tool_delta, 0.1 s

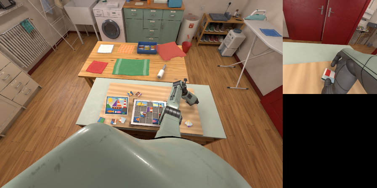R 440 857 520, 22 94 26, 77 -1 -64, 28, tips 22 24 129, 22 89 131, 8 52 90, -13 48 79. Base. Head 46 55. Camera 892, 0 82 57, 100 0 0

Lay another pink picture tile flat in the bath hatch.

R498501505500500500499t500500500i500500500m500500499r500500499 B500500500 E500500
